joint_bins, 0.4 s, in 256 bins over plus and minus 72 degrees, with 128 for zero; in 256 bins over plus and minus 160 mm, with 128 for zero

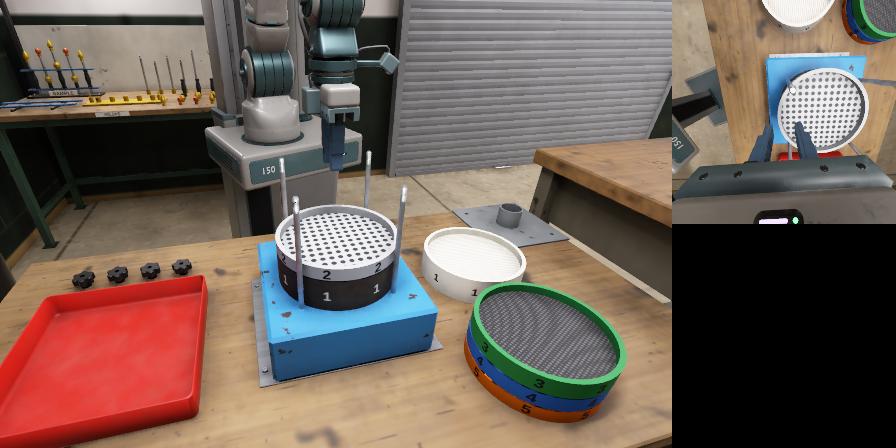R joints 8 15 -2 120 1 45 -85, 465 -75 257, 0 0 -100, 96 -27 0, 30. Torso joints 545. Base. Camera 943 -386 461, -72 48 -50, 55 83 1

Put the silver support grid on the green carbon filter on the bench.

126 137 123 135 132 112 128 69 128 128 128 128
